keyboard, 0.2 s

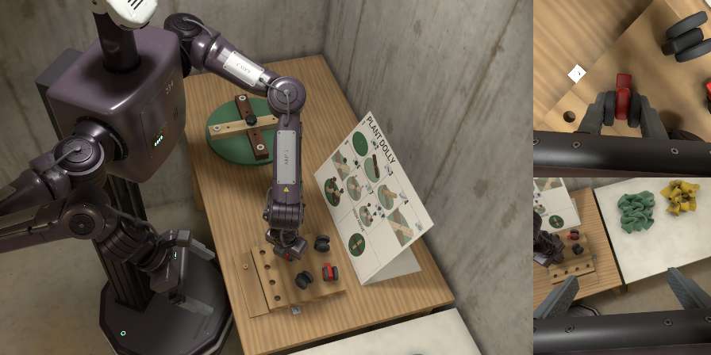R -86 949 484, 65 76 0, 4 -3 -100, 110. L 109 1335 777, 13 97 20, 83 0 -56, 37. Base. Camera 1393, 3 79 62, 100 -3 0

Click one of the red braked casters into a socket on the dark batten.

L> a1 r18 x10
